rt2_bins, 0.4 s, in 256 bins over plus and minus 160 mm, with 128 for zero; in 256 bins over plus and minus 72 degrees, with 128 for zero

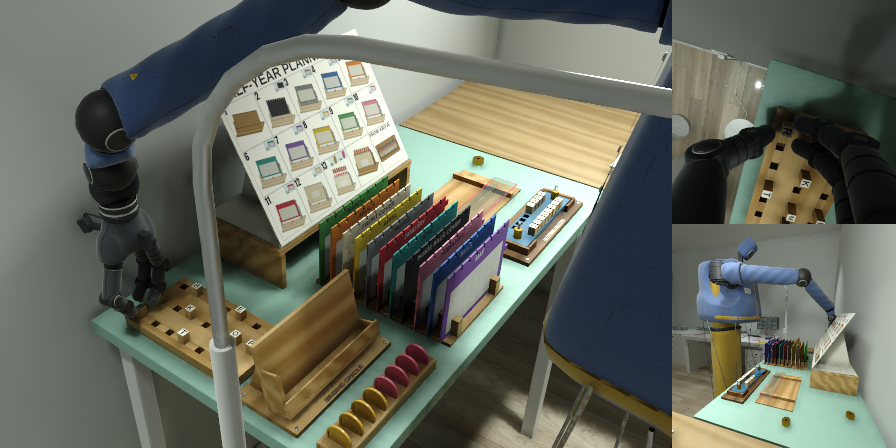R 824 290 58, 0 0 -100, 31 -95 0, 20, tips 0 -22 176, 15 20 178, -15 20 178. Base. Camera -74 765 856, 56 -61 -56, -74 -67 0

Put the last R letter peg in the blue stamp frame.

0 128 128 119 128 128 128 237 128 131 128 128 125 128 128 124 128 128 128 128
